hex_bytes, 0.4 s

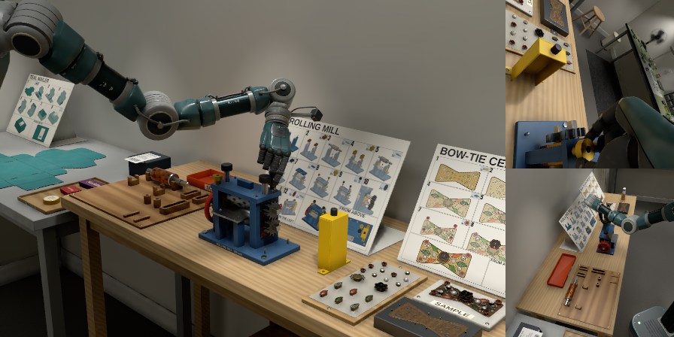R 51 482 1468, -24 97 -4, 12 -2 -99, 10, tips 15 31 124, 16 65 125, 6 45 62, -10 43 56, -22 41 51. Base. Camera 648, 0 29 96, 100 0 0

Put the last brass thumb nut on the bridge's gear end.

7EB8057BA800800800FFF800800800800800800800800800800800800800800800800800800
